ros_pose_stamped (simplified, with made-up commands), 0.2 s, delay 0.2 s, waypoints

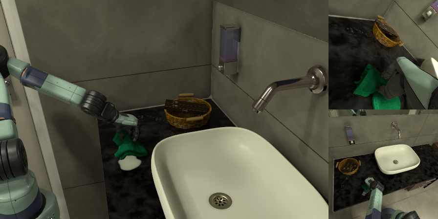R 175 429 50, 4 6 -100, 50 86 7, 10, tips 17 24 125, 21 50 125, 7 50 126, -13 48 121, -27 49 109. Camera 829 -441 729, -44 77 -46, 88 47 -5
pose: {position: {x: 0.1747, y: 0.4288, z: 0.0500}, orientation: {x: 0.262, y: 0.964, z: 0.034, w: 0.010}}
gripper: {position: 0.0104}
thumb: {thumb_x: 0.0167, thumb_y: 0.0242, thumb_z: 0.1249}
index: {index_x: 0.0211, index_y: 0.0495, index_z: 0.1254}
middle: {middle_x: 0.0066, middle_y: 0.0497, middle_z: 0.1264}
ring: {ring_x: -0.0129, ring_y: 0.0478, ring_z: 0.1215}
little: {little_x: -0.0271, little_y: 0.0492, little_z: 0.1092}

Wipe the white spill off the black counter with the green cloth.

pose: {position: {x: 0.1787, y: 0.3812, z: 0.0230}, orientation: {x: 0.279, y: 0.960, z: 0.031, w: 0.009}}
gripper: {position: 0.0000}
thumb: {thumb_x: 0.0190, thumb_y: 0.0641, thumb_z: 0.1085}
index: {index_x: 0.0189, index_y: 0.0282, index_z: 0.1145}
middle: {middle_x: 0.0049, middle_y: 0.0372, middle_z: 0.1195}
ring: {ring_x: -0.0127, ring_y: 0.0470, ring_z: 0.1211}
little: {little_x: -0.0272, little_y: 0.0491, little_z: 0.1092}
